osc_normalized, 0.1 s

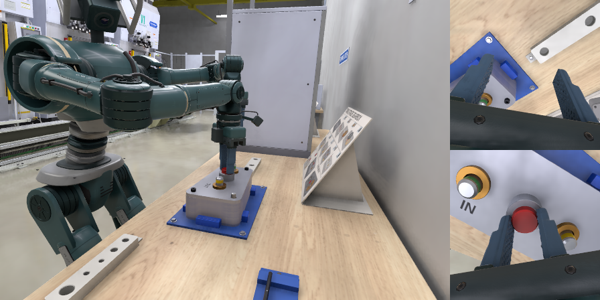R 462 -31 109, 0 0 -100, 70 -71 0, 28. L 407 196 194, 1 -1 -100, 77 64 0, 70. Base. Camera 655 -733 338, -27 93 -24, 96 28 3

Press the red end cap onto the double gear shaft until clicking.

[0.000, 0.000, 0.000, 0.000, 0.000, 0.000, 0.21, 0.000, 0.000, 0.000, 0.000, 0.000, 0.000, -0.28, 0.000, 0.000, 0.000]
